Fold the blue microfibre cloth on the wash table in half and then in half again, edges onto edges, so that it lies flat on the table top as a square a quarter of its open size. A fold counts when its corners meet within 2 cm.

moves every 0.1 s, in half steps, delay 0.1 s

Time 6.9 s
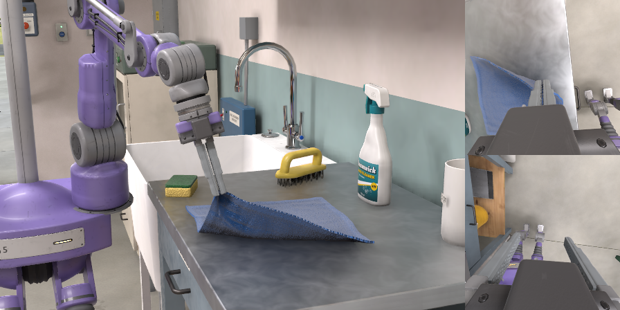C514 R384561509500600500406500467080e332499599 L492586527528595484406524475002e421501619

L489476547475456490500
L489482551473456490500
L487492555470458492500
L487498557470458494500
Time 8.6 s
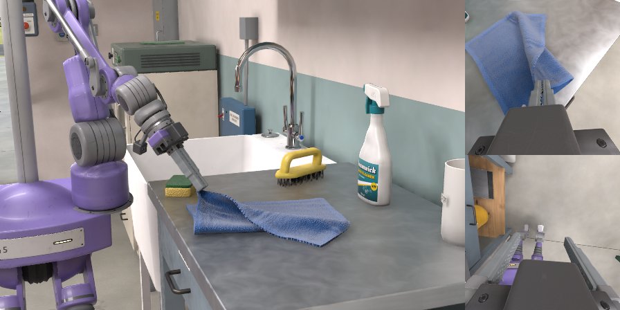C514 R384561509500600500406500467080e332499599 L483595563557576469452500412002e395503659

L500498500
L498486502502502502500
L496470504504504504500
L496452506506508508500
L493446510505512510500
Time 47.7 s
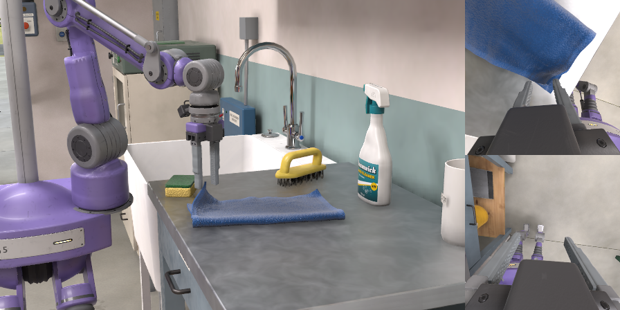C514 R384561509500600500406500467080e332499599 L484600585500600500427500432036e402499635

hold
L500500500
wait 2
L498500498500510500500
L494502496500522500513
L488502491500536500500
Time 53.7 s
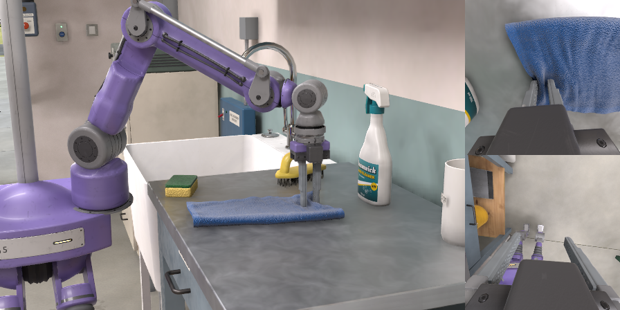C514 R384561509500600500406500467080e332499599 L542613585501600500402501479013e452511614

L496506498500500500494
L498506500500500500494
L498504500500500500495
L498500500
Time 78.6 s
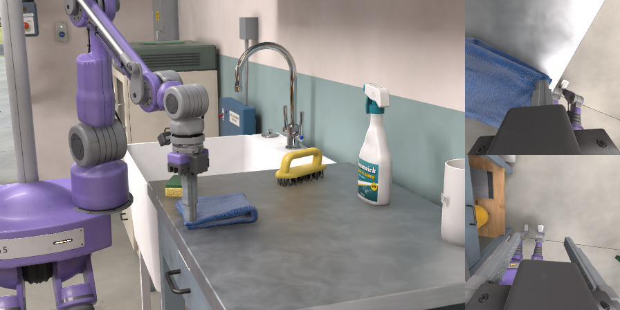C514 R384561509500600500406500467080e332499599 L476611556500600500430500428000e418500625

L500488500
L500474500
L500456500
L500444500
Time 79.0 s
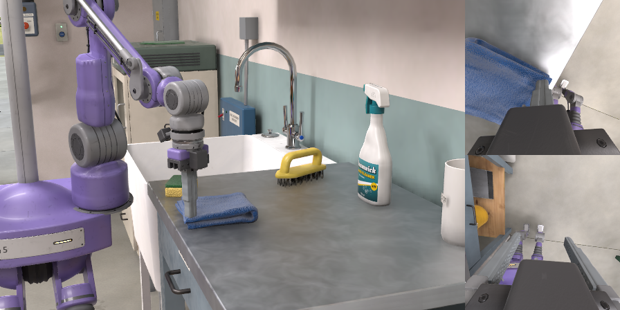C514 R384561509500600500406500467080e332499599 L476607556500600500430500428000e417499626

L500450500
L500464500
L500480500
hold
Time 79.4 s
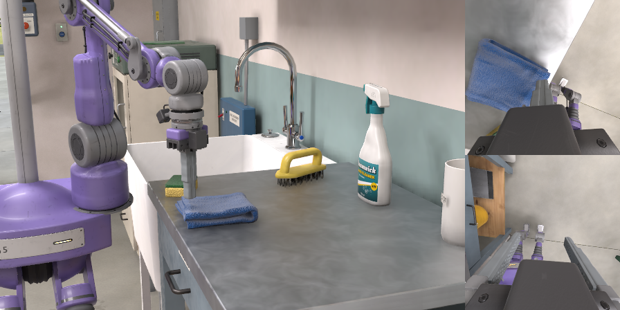C514 R384561509500600500406500467080e332499599 L476597556500600500430500428000e413499630

hold
hold
L494484502500500500519
L482464503500500500540
L457450508500500500540
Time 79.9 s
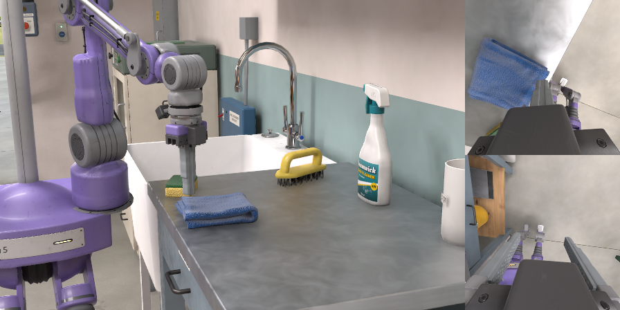C514 R384561509500600500406500467080e332499599 L475595557500600500430500428000e412499631

L433444512500500500540
L419448517500500500540
L415456519500500500540
L431468514500500500535
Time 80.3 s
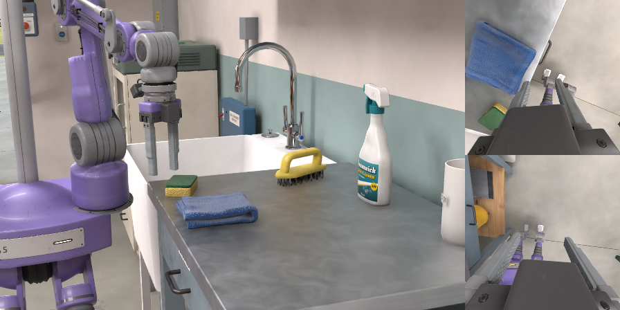C514 R384561509500600500406500467080e332499599 L461583559501600500430500428052e405499643

L453480509
L476490505500500502500
hold
hold
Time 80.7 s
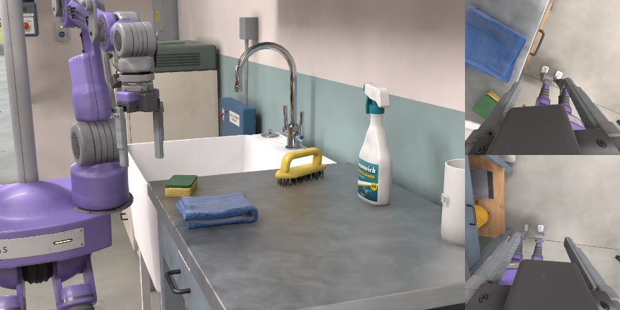C514 R384561509500600500406500467080e332499599 L452579561500600500430500428080e403501652

hold
hold
hold
hold
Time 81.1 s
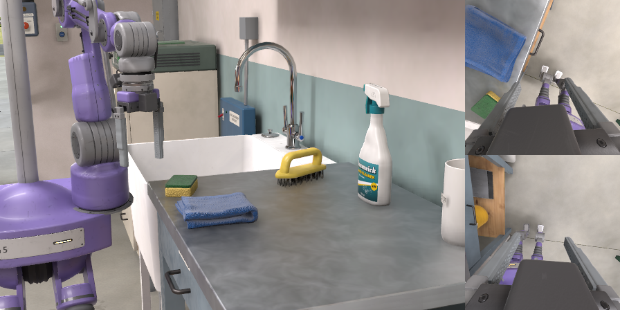C514 R384561509500600500406500467080e332499599 L452579561500600500430500428080e403501652

hold
hold
hold
hold
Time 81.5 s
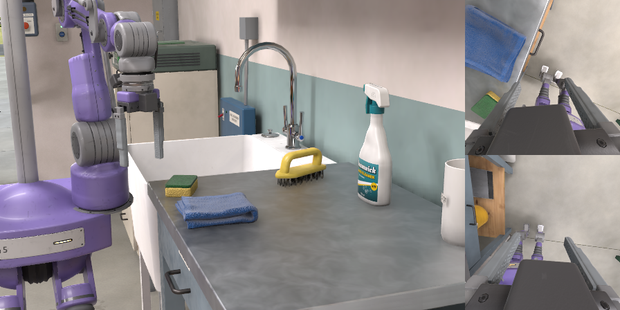C514 R384561509500600500406500467080e332499599 L452580561500600500430500428080e403501652

done
